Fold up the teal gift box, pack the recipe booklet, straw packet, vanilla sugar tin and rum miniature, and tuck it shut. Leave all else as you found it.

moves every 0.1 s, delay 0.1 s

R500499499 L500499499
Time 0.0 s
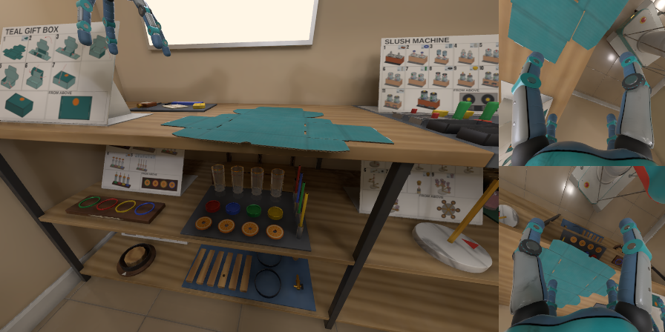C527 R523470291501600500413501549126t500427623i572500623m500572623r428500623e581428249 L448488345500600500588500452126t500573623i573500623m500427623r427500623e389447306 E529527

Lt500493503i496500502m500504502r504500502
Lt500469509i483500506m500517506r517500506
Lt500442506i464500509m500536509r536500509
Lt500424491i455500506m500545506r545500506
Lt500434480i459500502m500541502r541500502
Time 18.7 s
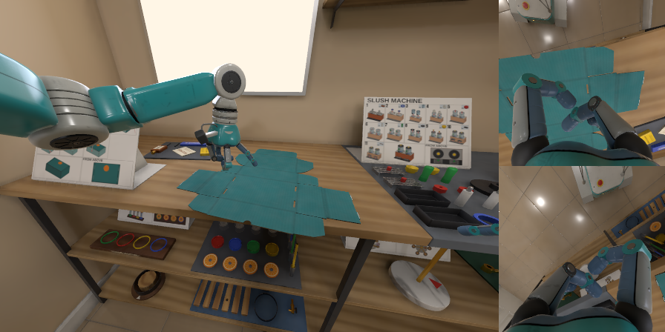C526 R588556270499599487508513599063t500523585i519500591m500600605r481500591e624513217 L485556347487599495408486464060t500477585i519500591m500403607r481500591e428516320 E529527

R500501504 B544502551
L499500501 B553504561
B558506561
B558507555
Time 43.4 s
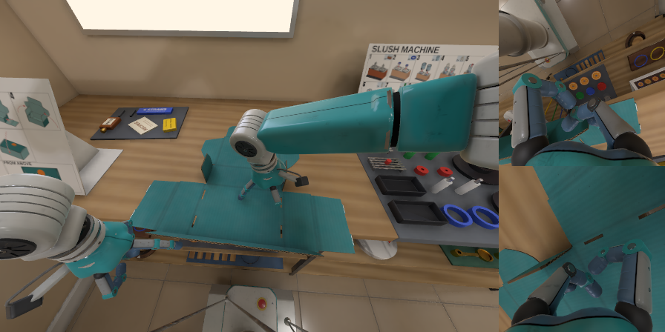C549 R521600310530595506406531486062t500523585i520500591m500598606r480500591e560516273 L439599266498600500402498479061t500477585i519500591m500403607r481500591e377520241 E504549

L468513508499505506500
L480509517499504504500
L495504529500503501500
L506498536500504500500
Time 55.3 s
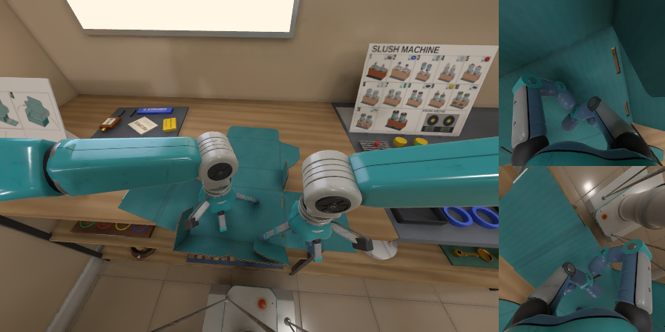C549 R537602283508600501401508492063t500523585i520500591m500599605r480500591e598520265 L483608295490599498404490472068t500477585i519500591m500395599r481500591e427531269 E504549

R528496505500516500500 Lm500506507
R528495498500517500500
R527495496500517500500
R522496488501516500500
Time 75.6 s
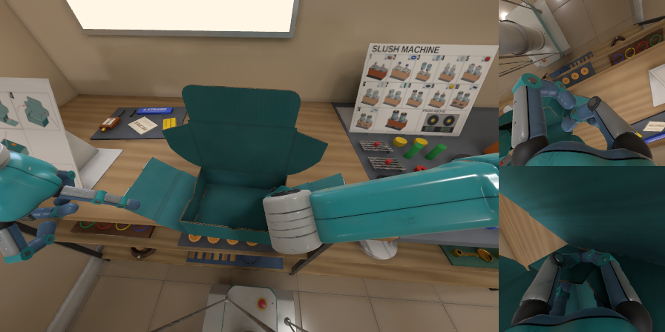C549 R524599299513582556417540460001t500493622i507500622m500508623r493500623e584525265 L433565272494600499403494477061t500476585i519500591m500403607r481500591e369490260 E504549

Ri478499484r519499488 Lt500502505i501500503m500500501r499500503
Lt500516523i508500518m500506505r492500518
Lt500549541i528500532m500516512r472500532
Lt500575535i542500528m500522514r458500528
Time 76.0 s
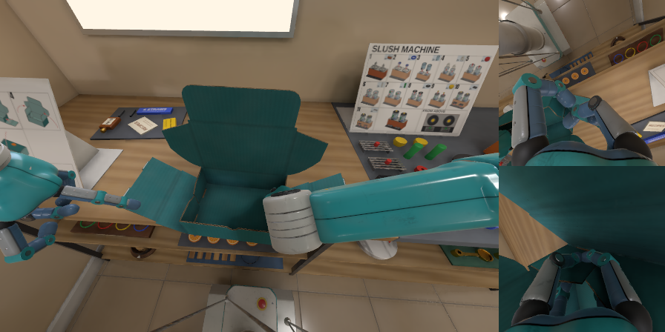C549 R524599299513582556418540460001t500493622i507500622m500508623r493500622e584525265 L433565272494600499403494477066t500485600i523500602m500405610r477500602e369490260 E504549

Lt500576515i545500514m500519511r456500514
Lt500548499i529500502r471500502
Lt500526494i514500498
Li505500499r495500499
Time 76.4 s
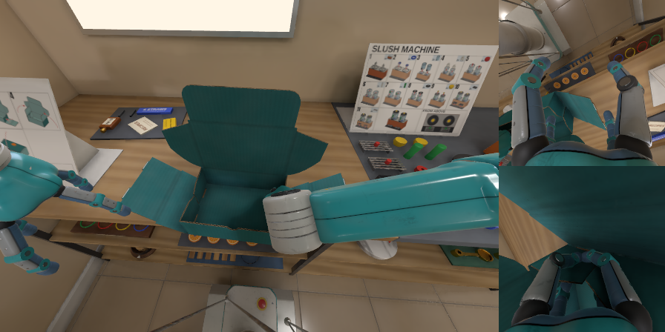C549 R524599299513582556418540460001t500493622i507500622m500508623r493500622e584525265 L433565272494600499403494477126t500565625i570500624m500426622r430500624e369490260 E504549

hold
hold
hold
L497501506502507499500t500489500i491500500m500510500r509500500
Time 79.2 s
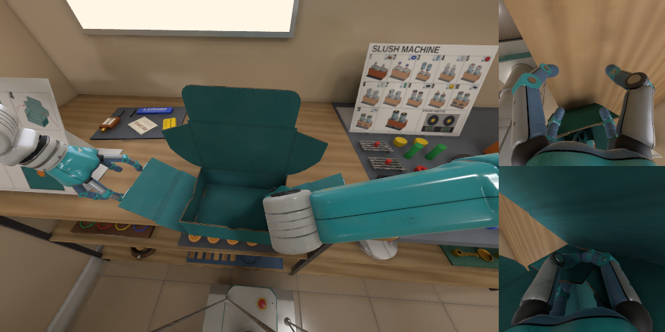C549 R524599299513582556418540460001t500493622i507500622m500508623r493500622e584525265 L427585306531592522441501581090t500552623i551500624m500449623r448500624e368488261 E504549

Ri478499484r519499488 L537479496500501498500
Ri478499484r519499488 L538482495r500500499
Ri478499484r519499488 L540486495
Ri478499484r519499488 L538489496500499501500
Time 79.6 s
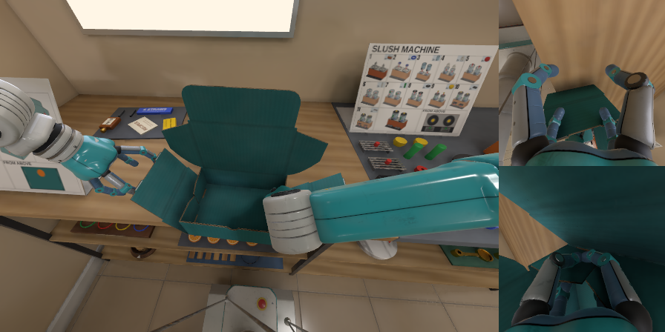C549 R524599299513582556418540460001t500493622i507500622m500507623r493500622e584525265 L443578304533592522442502581090t500552623i551500624m500449623r449500623e372491265 E504549

Ri478499484r519499488 L534493496500499503500
Ri478499484r519499488 L530499496
Ri478499484r519499488 L527504497500500502500
Ri478499484r519499488 L524509497500499502500m500499500
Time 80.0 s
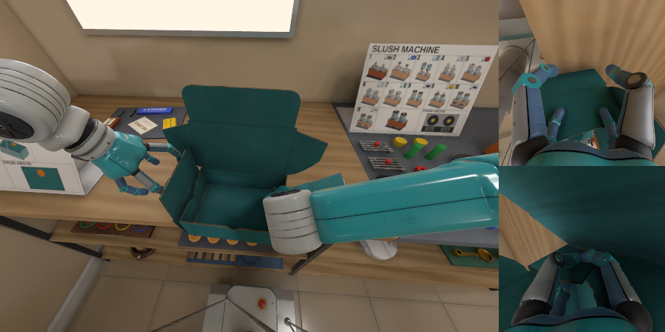C549 R524599299513582557418540460001t500493622i507500622m500507623r493500623e584525265 L457576302530593522441500581089t500552623i551500624m500450623r449500623e380498270 E504549

Ri478499484r519499488 L522512497
R503505500t500515490m500476483r522500484 L520515497500500501500m500496501
L518517497500500502500m500495501
L515518498501499503500m500493501
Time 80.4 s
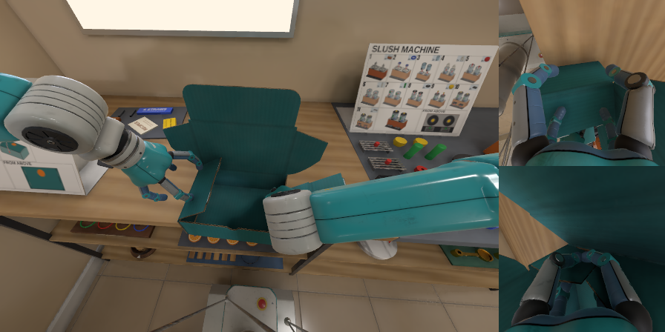C549 R524599299513581557418540460001t500493622i507500622m500507623r493500622e584525265 L466581301528593522441499581086t500552623i551500624m500453623r448500623e387505273 E504549

L511517498501498504500m500492500
L505512498m500493500
L500506499500499502500
hold
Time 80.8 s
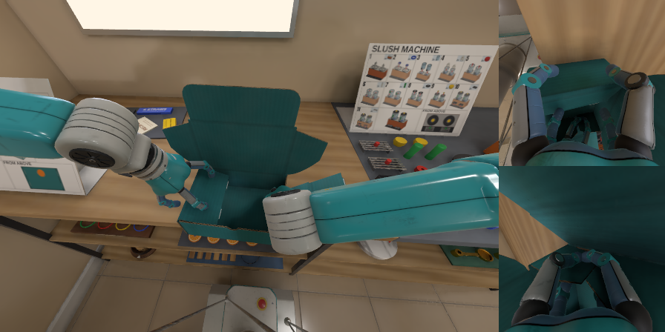C549 R524599299513581557418540460001t500493622i507500622m500507623r493500622e584525265 L470587301525594523440497580093t500552623i551500624m500446623r448500623e392510274 E504549

Lm500499500
L499502499501500501500t500495500i497500500m500502500r505500501
L499506500503500504500i496500500m500504500r506500501
L500510502504499506500m500505500
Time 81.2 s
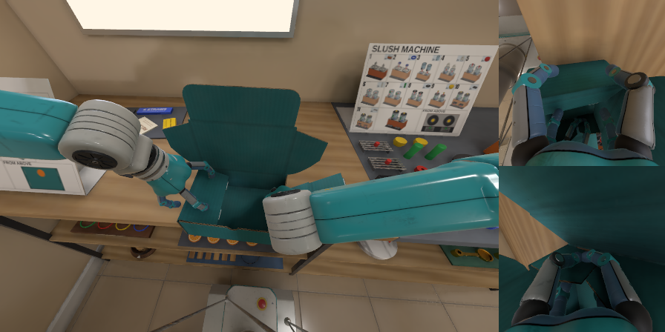C549 R524599299513581557418540460001t500493622i507500622m500507623r493500622e584525265 L470587301524594524439495579091t500550623i550500624m500446623r450500623e393511274 E504549

L500511503505498507500i496500500m500506501r505500500
L500511503506497507500i496500500r504500500
L499511504506498506500t500499500i496500500m500506501r505500500
L499510505506499504500t500498500i495500500m500505500r505500500
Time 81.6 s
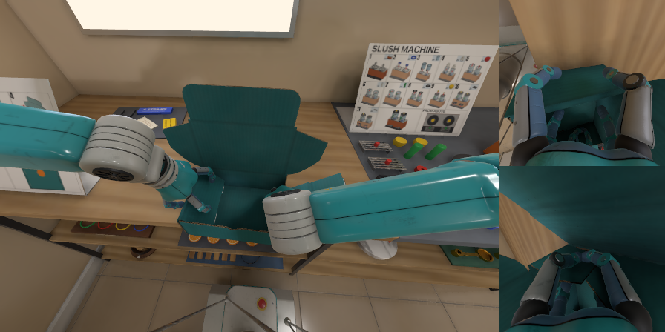C549 R524599299513581557418540460001t500493622i507500622m500507623r493500622e584525265 L471592302514594531438484577085t500547623i545500624m500449623r456500623e398515273 E504549

L498509506507499502500t500496500i495500500r505500500
L497508506507499500500t500496500i495500500m500504500r505500500
L497508506507500500500t500495500i495500500m500505500r505500500
L498507506506500500500t500495500i494500500m500501500r506500500
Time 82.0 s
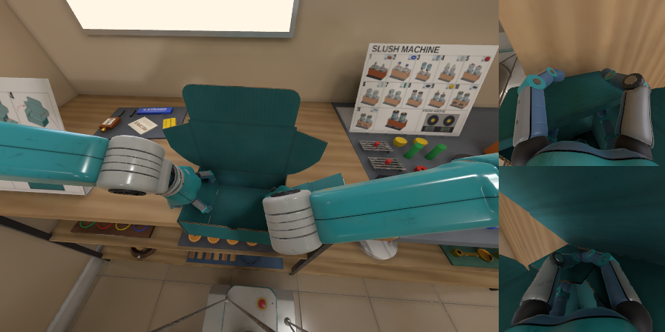C549 R524599299513581557418540460001t500493622i507500622m500507623r493500622e584525265 L470596305512591540437475574079t500543623i540500624m500451623r461500624e398518271 E504549

L499505503504500500500t500495500i494500500r506500500
L500503501t500495500i494500500m500499500r506500500
L500502501t500495500i494500500r501500500
L500502500t500494499i494500499
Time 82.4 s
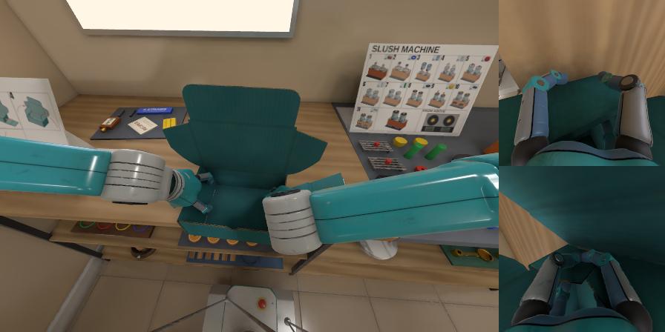C549 R524599299513581557418540460001t500493622i507500622m500507623r493500622e584525265 L470598306512589545437472573073t500537623i534500624m500451623r466500624e399520270 E504549

L499502500t500494499i494500499
L499502500t500495500i494500500
L500501500t500496500i495500500
Lt500496500i495500500
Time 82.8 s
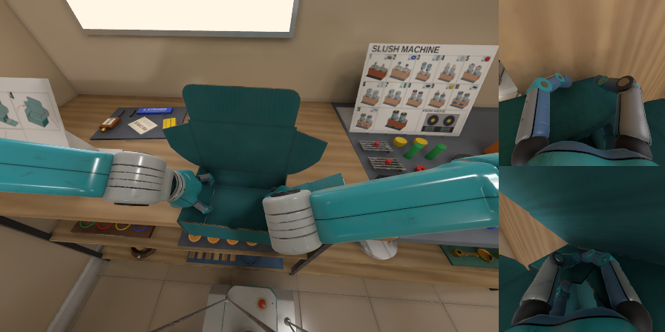C549 R524599299513581557418540460001t500493622i507500622m500507623r493500622e584525265 L469599306512589545437472573067t500530623i527500623m500450623r465500624e399520270 E504549

L500500500t500495500i495500500
Li495500500
Lt500496500i495500500
Lt500496500i495500500
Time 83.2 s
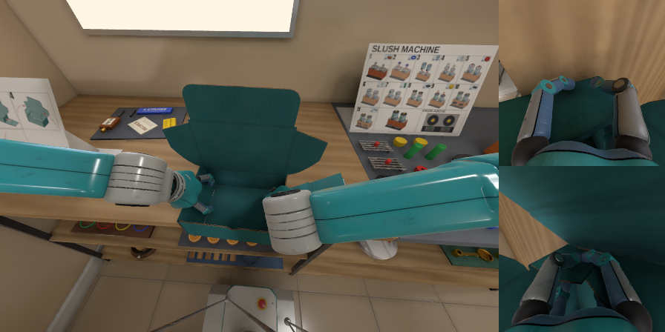C549 R524599299513581557418540460001t500493622i507500622m500507623r493500622e584525265 L469599306512589545437472573062t500525623i521500623m500450623r465500624e399520270 E504549

Lt500496500i495500500
Lt500496500i495500500
Lt500496500i495500500
Lt500496500i494500500
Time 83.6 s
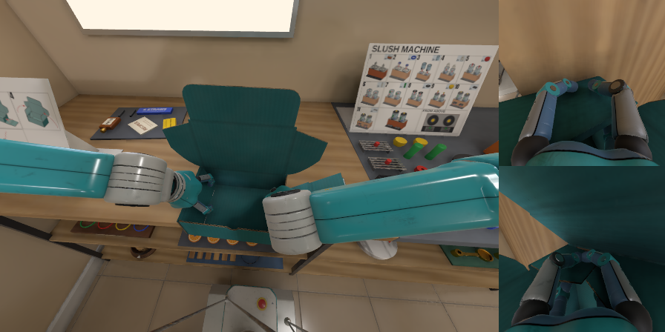C549 R524599299513581557418540460001t500493622i507500622m500507623r493500622e584525265 L469599306512589545437472573056t500520623i516500624m500450623r465500624e399520270 E504549

Lt500496500i499500499
Lt500496500i500500499
Lt500496500
Lt500496500
Lt500500499i498500499m500502500r503500499
Lt500491495i485500492m500518498r518500494
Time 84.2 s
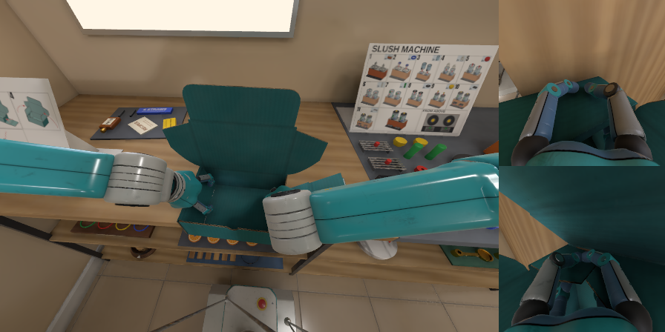C549 R524599299513581557418540460001t500493622i507500622m500507623r493500622e584525265 L469599306512589545437472573051t500514623i515500623m500450623r465500624e399520270 E504549

Lt500482488i473500482m500533493r531500487
Lt500482489i474500483m500531493r530500487
Lm500520494r521500491
Lt500488491i478500483m500511497r518500491
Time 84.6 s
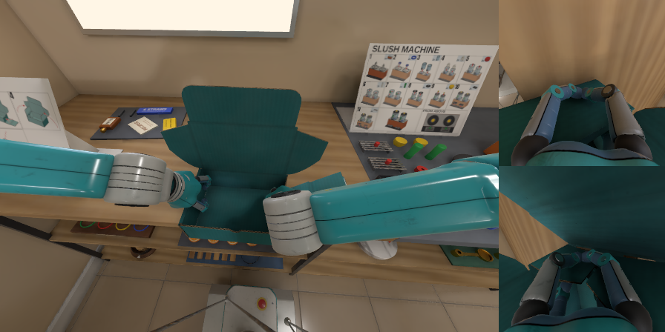C549 R524599299513581557418541461001t500493622i507500622m500507623r493500622e584525264 L469599306511589545437472573014t500506618i506500619m500478618r481500619e399520270 E504549

Lt500486489i475500479m500512495r522500488
Lr521500488
Lt500486490m500511495
Rt500516490r521500485 Lr521500489
Li474500478
Lr520501489
Lr520501489
R503505500500501499500 L503498502500501499500t500486489r520501489
R503505502500502499500 L503498505500502499500i474501477r519501490
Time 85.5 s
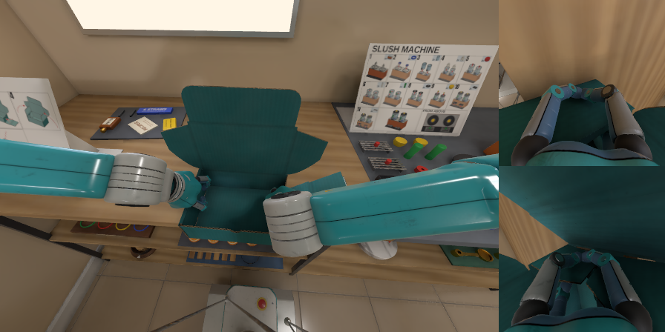C549 R524599299513581558418541461001t500493622i507500622m500507623r493500622e584525264 L469599306511589545438471573013t500505618i506500619m500479618r481500619e399520270 E504549

R503505504499504499500 L504497511500504499500i474501477m500512495r519501490
R504505506499506499500 L505497518500506499500i474501477r519501490
R503505508499508499500 L506498524500508499500i474501476m500512494r519501490
R503505510499510499500 L506498529500510500500i473501476r519501490
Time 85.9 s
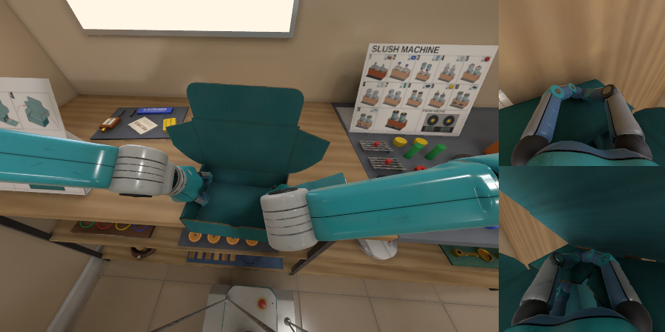C549 R525599301517581557415541467001t500493622i507500622m500507623r493500622e582526264 L470599312515589544443472577013t500505618i506500619m500479619r481500620e401517274 E504549

R502505511499512500500 L507498532500511500500t500486490i473501476r519501491
R502505512499512500500 L508499534500512499500i473501476r518501491
R502505512499512499500 L509499534500512499500i473501476r518502491
R501505512499512499500 L509498533500511500500i473501475r518502491
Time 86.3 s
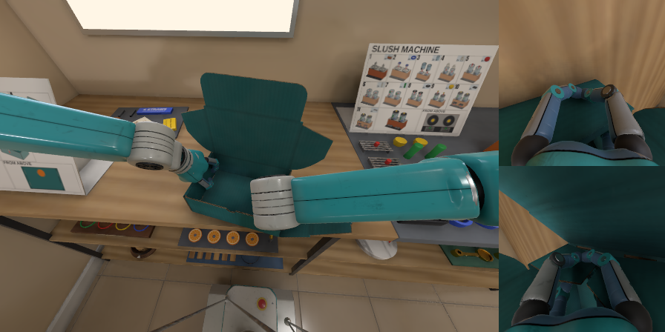C549 R525599306526581553410540482001t500493622i507500622m500507623r493500622e576527264 L473599326523589540457472586013t500505618i506500619m500479619r481500620e407511282 E504549

R501505511499511499500 L508498529500510500500i473501475r518502491
R500505509499509499500 L507498525499509500500i473501475r518502492
R500505507499507499500 L505498519500507500500i473501475r518502492
R501505505499504500500t500516489r520500486 L503498513500504500500i473501475r517502492
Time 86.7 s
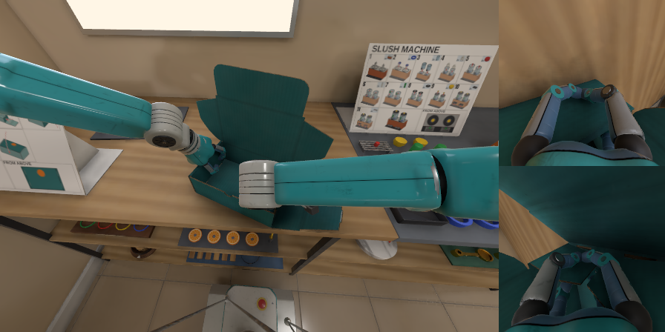C549 R525599310534581548409541495001t500493623i507500622m500507623r493500622e570526264 L477599338528589536470472591013t500505618i506500619m500480618r481500620e415506288 E504549

R502505502499502500500 L502498506i473502474r517502491
L501498503500501500500i475500480m499513493r518502491
R502505500499500499500 Li475500479m499513493r518502491
Lm499513493r517502492
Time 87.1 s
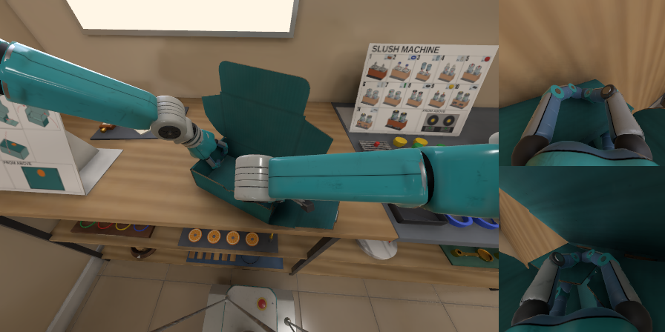C549 R524599311535581547409540498001t500493622i507500622m500508623r493500622e569526264 L477599340529589536474472592013t500505618i506500619m500480618r481500620e417505289 E504549

Li475500479m499513492r518502491
Lm499513492r518502491
Lm499513493r517503492
R503504499500498498500 Li475500478m499513493r517503492
R504503498501497498500 Lm499513493r517503492
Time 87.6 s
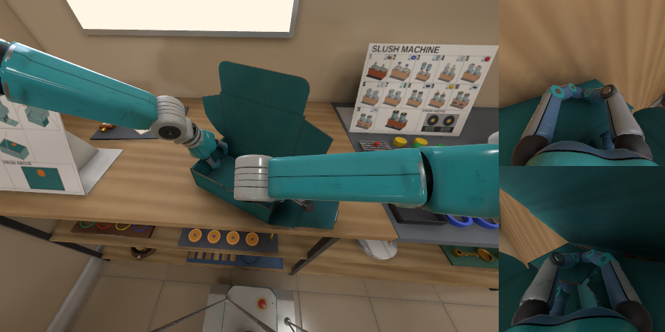C549 R524599311535581548409541498001t500493622i507500622m500508623r493500622e569526264 L477599340529589536474471592013t500505618i506500619m500480618r481500620e417505289 E504549

R505503498501496498500 Lm499513493r517503492
R505502499501496497500 Lm499513493r517503492
R505502499 Li474500478m499513493r516503493
L499499500i475500479m499514492r517503492
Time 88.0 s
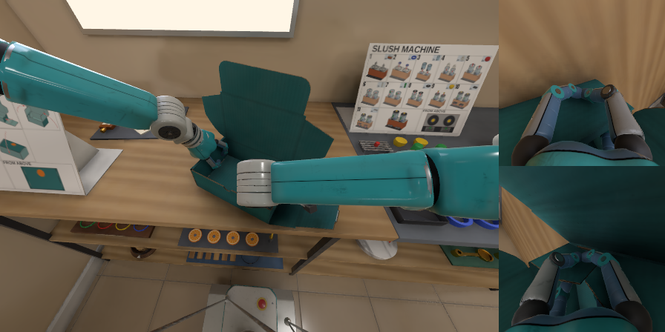C549 R525599311535579550410543495002t500493622i507500622m500508623r493500622e570526264 L478599340529589536474472592013t500505618i506500619m500480618r481500620e417505289 E504549

Lm498514492r517503492
Lm498514492r517503492
L499499500500499499500t500489492i480500485m499511494r513502494
L498498498503498498500t500496498i493500496m500504499r505501499
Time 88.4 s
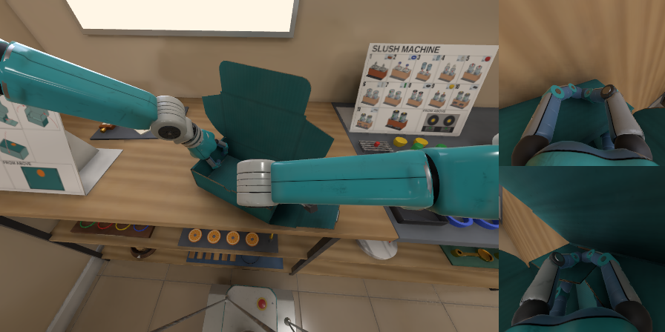C549 R525599311535579550410543495002t500493622i507500622m500508623r493500622e570526264 L478599340530588536473472592013t500505618i506500619m500480618r481500620e416505289 E504549

L497496497505498496500t500501500i501500500m500499500r499500500
L498497498504498497500t500501500i502500500m500498500r499500500
Ri478499484m501476482r520499487 L499498499502499499500m500499500
L500502500501500499500t500500499
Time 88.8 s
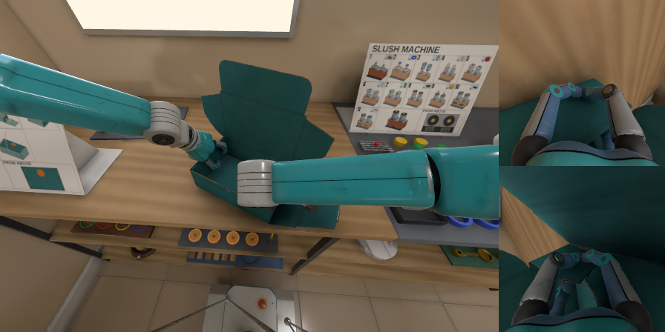C549 R525599311535579550410543495002t500493622i507500622m500508623r493500622e570526264 L477598339532585541470468590017t500508619i509500619m500478619r479500621e412508286 E504549

L500506501502500499500
L500508501503500499500
L500508500503500498500i499500500
L500509500503500498500
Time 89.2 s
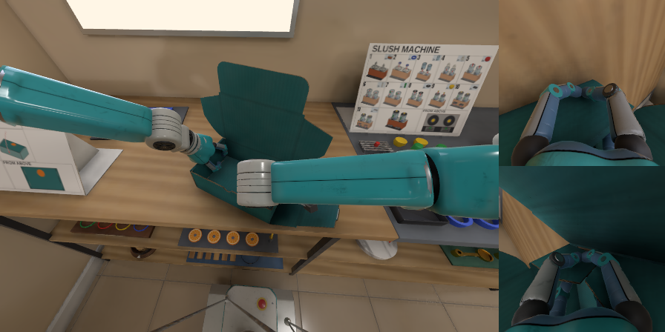C549 R525599311535579550410543495001t500493622i507500622m500508623r493500622e570526264 L477600340534583544469465589018t500508619i509500619m500477619r479500621e413511284 E504549

L500512500503500499500
L499512500r501500499
Lt500498499m500502499
Li499500499m500504499
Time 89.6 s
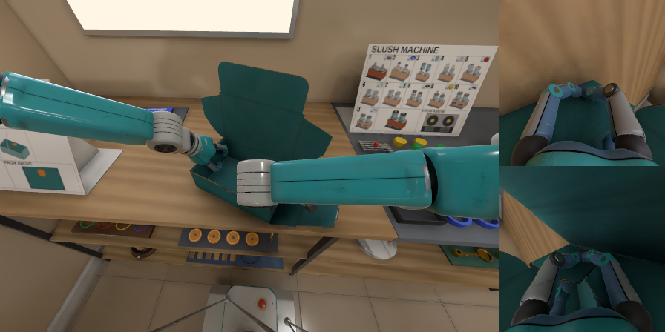C549 R525599311535579550410543495001t500493622i507500622m500507623r493500622e570526265 L477601341534583545468465588017t500508619i509500619m500478619r479500620e413512284 E504549

Lm500505499
hold
Lm500505499
Rt500513493i483499489m501481488r516499491 L499510500t500497499i498500499m500505499
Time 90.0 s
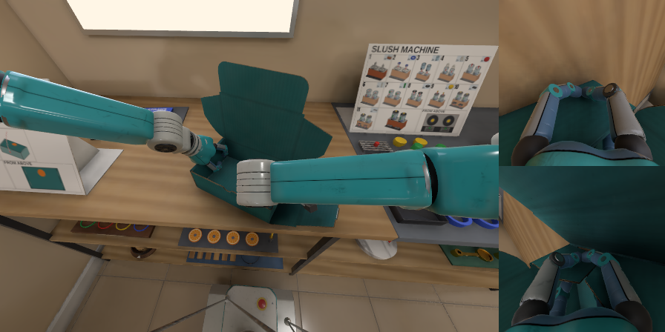C549 R525599311535579550410543495001t500493622i507500622m500508623r493500622e570526265 L477601341533583545469465588015t500508619i509500619m500480619r479500620e414512284 E504549

R503501499499497501500t500504498i494500497m500493497r506500498 L500507500
R504499499497495502500t500499500i501500500m500501500r499500500 L501505499m500506498
R504498499496494502500t500498500i502500500m500502500r498500500e514495505 L501505499r500500501
R504497500496495503500t500497499i503500499m500503499r497500499 Lm500507498
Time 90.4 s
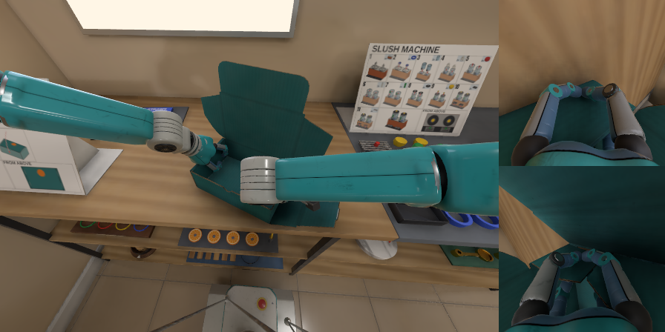C549 R526598311531582548409541490005t500491623i509500623m500509624r491500623e573525266 L478601340533583545469465588015t500508619i509500619m500481619r479500620e413512284 E504549

Rt500496499i503500499m500504499r496500499 L501505499t500496498
R501498500499498501500t500487500i513500500m500514500r487500500 Li497500499m500507497
R498491496498497501500t500478500i523500500m500522500r477500500 Lr501500499
R498483492496497502500t500475500i526500500m500526500r473500500 Lm500508496
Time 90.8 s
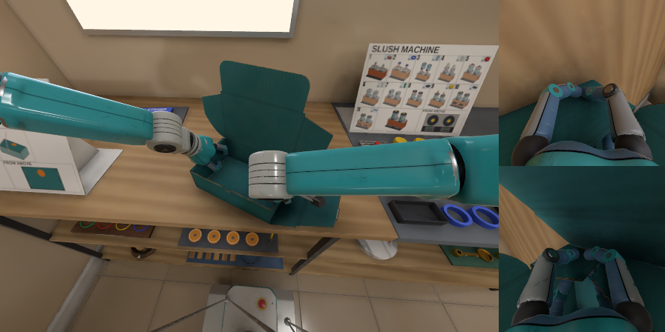C549 R526596310527584547409538484029t500478623i520500623m500521623r480500623e577524267 L478601340534583545468465588014t500508619i509500619m500481619r479500621e413512284 E504549

R498480491495497502500t500474500i527500500m500527500r472500500
R497479492495497503500t500479500i523500500m500523500r477500500 Lm500508496
R496475493494498504500
R497471493492499504500t500494500i508500500r492500500 Lt500495497m500509495r501500500
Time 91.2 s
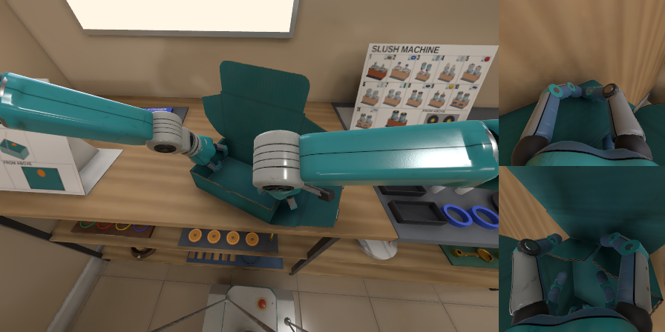C549 R525587306521589541408532478085t500450623i548500623m500548623r452500623e582521269 L478601340534583545468465588014t500508619i509500619m500481619r480500620e413512284 E504549

R501473493492500504500
R507476493494500505500 Li496500498
R515480491497499505500 Lm500509495
R521483490499498506500 Lt500494496
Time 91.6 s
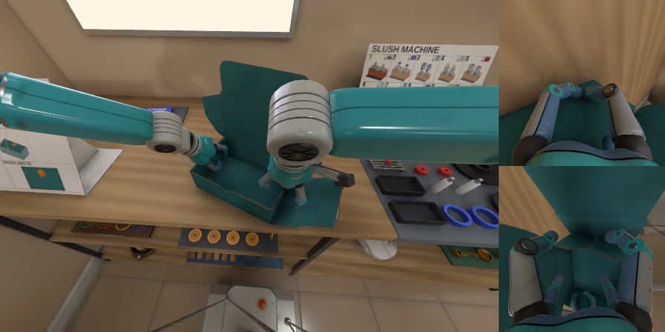C549 R528577302514593534406523474089t500448623i551500623m500551623r448500623e591518270 L478601340534583545468465588013t500508619i509500619m500481619r480500621e413512284 E504549

R524485490500498506500 Lm500510494r501500500
R524485490500498506500
R524485490500498505500 Lt500494496
R524487490500498505500 Lm500511494
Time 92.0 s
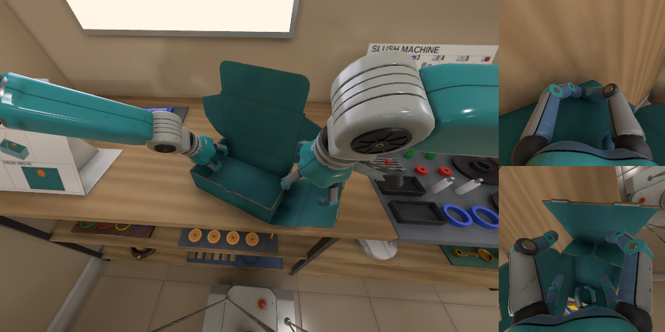C549 R538570298505594534405515472089t500448623i551500623m500551623r448500623e607515265 L478601340534583545468465588013t500508619i509500619m500481618r480500621e413512284 E504549

R525493488499499505500 Lt500493496
R527498487499499504500
R527500487500499504500 Lt500493495r502500499
R527501487500499503500 Li495500498m500512494
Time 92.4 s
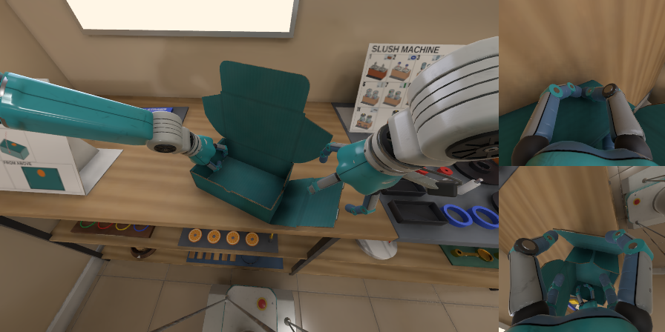C549 R549569292497594534405508470090t500448623i551500623m500551623r448500623e621511257 L478601340534583545468465588013t500507619i509500619m500481618r480500621e413512284 E504549

R527501486500499503500
R527501486500499504500 Lm500512493
R527501486500499504500 Lt500492495i495500497
R525501487500499503500
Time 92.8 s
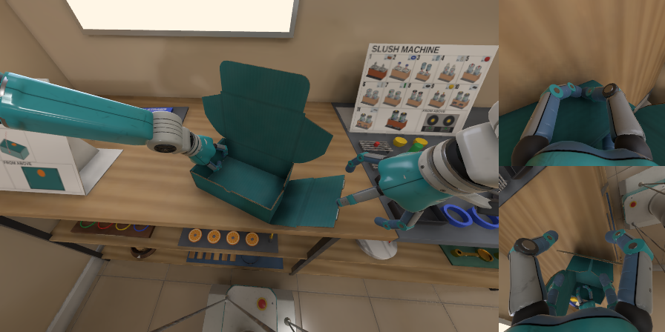C549 R561569286492594534405503468090t500448623i551500623m500551623r448500623e633505246 L477601340533583545468465588013t500507618i508500620m500482618r480500620e413512284 E504549

R515500492500500502500 Lm500513493
R505499498
hold
hold
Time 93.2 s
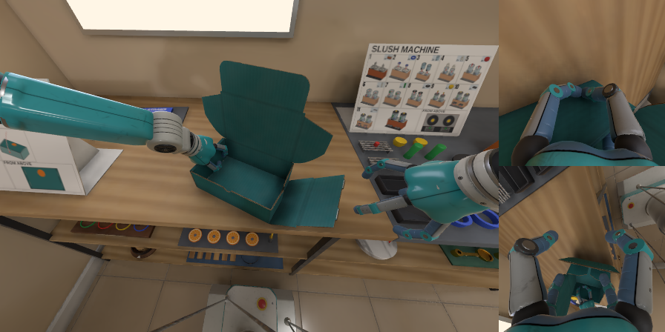C549 R565569284490594534405501468090t500448623i551500623m500551623r448500623e637503242 L478601340533583545468465588013t500507618i508500619m500482618r480500620e413512284 E504549

Li495500497m500514493
hold
R500500501 Lt500491494m500514492
hold
R500500500
hold
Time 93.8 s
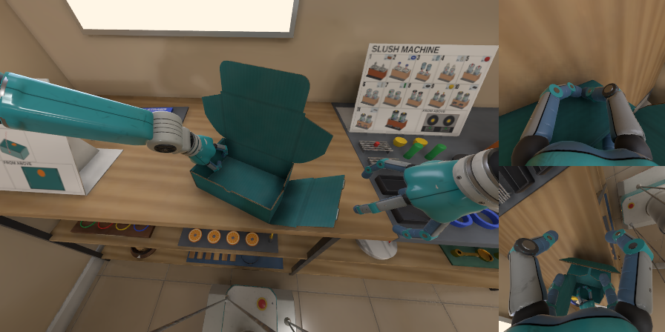C549 R565570284490594534405501468090t500448623i551500623m500551623r448500623e637503242 L478601340533583545468465588012t500507618i508500619m500482618r480500620e413512284 E504549

Lm500515492
R499502500
R499513499
R499526498501501501500 Li494500496m500515491
R499535499501501502500 Lt500490493
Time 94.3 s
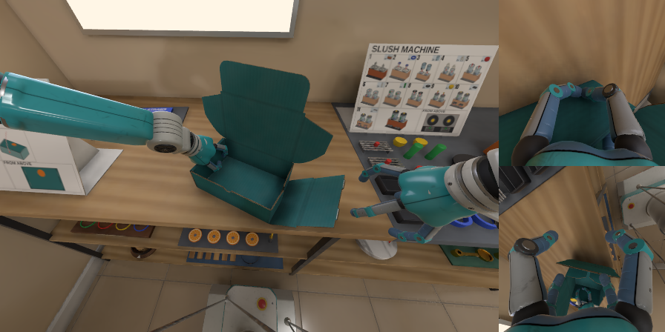C549 R565576284490593534405501469090t500448623i551500623m500551623r448500623e635506240 L478601340533583545468465588012t500507618i508500619m500482618r480500620e413512284 E504549

R498535501501500502500 Lt500490494
R487514508501499502500
R474491514501499502500 Lm500516491
R468480518502499502500 Lt500490493
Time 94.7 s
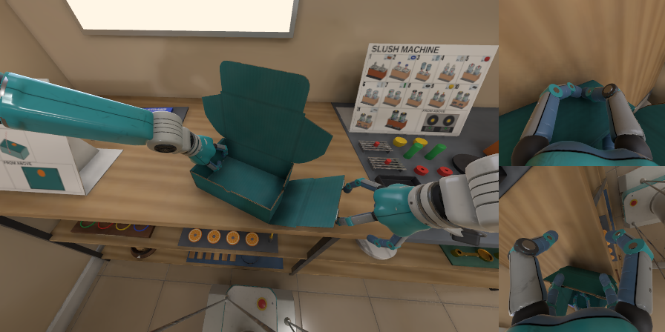C549 R559583287486592536405498468090t500448623i551500623m500551623r448500623e631512242 L478601340533583545468465588012t500507618i508500619m500482618r480500620e413512284 E504549

R467480519501500502500
R467483519500500501500 Lm500516490
R466486519e473505529
R467490518499500499500
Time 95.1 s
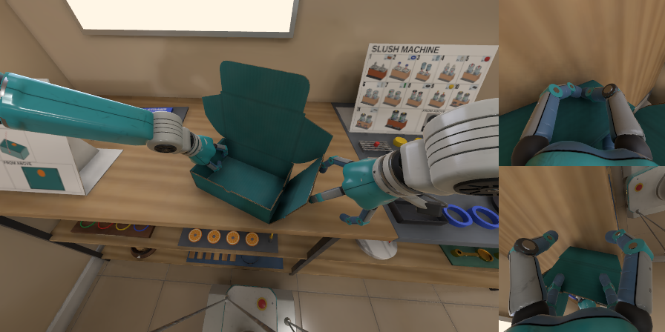C549 R544575295485592537405497468090t500448623i551500623m500551623r448500623e621515253 L478601340533583545468465588012t500507618i508500619m500482618r480500620e413512284 E504549

R470494516499501497500 Lm500517490
R474499514499501497500 Li493500496
R477505512
R480509511499500499500
